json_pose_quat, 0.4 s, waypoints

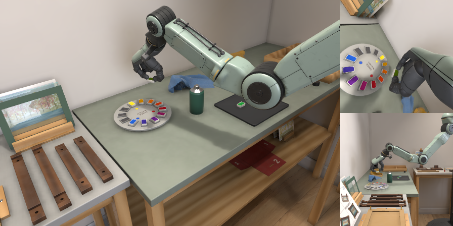R 793 -9 135, -5 -32 -95, 100 2 -6, 12, tips 23 34 129, 24 77 131, 8 53 81, -13 50 72. Base. Camera 162 601 530, 57 -63 -53, -76 -65 -5
{"arm": {"position": [0.793, -0.009, 0.135], "rotation": [0.095, 0.687, 0.708, -0.133], "gripper": 0.012, "thumb": [0.023, 0.034, 0.129], "index": [0.024, 0.077, 0.131], "middle": [0.008, 0.053, 0.081], "ring": [-0.013, 0.050, 0.072]}, "base": [0.000, 0.000, 0.000]}

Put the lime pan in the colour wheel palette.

{"arm": {"position": [0.871, 0.059, 0.074], "rotation": [0.109, 0.609, 0.778, -0.113], "gripper": 0.009, "thumb": [0.023, 0.036, 0.128], "index": [0.024, 0.075, 0.130]}}
